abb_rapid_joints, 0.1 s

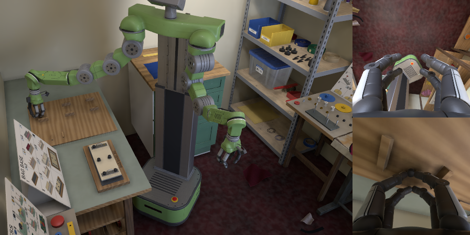R joints 64 46 9 37 156 102 6, 375 -733 847, 17 -4 -99, 21 98 0, 11, tips 19 -14 146, 18 13 146, -18 8 144, -18 -5 144. L joints 48 -27 80 64 111 159 -150, 326 471 945, 0 0 -100, 85 -52 0, 40, tips 18 28 147, 18 -28 146, -18 -28 146, -18 28 146. Torso joints 727. Base. Camera 1453 651 2031, -74 -31 -60, -41 91 4
T_ROB_R: MoveAbsJ [64.4,45.7,8.5,36.7,156.0,102.3,5.8], vmax, fine, tool0;
T_ROB_R: g_MoveTo 11.0;
T_ROB_R: Set_thumb [18.6,-14.0,146.3];
T_ROB_R: Set_index [18.4,13.0,146.3];
T_ROB_R: Set_middle [-18.4,7.7,144.3];
T_ROB_R: Set_ring [-18.4,-5.2,144.1];
T_ROB_L: MoveAbsJ [48.4,-27.4,79.9,64.4,110.5,159.1,-149.6], vmax, fine, tool0;
T_ROB_L: g_MoveTo 39.5;
T_ROB_L: Set_thumb [18.4,27.6,146.9];
T_ROB_L: Set_index [18.4,-27.9,146.1];
T_ROB_L: Set_middle [-18.4,-27.9,146.1];
T_ROB_L: Set_ring [-18.4,27.9,146.1];
Set_torso [727.4];
Set_base [0.0,0.0,0.0];

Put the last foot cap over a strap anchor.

T_ROB_R: MoveAbsJ [64.4,44.6,10.2,37.9,154.9,104.7,4.9], vmax, fine, tool0;
T_ROB_R: g_MoveTo 0.0;
T_ROB_R: Set_thumb [18.6,-6.3,143.3];
T_ROB_R: Set_index [18.4,3.1,142.5];
T_ROB_R: Set_middle [-18.4,3.9,143.0];
T_ROB_R: Set_ring [-18.4,-1.7,142.6];
T_ROB_L: g_MoveTo 39.7;
T_ROB_L: Set_index [18.4,-28.2,146.2];
T_ROB_L: Set_middle [-18.4,-28.2,146.2];
T_ROB_L: Set_ring [-18.4,28.3,146.2];
Set_base [0.0,-0.1,0.0];
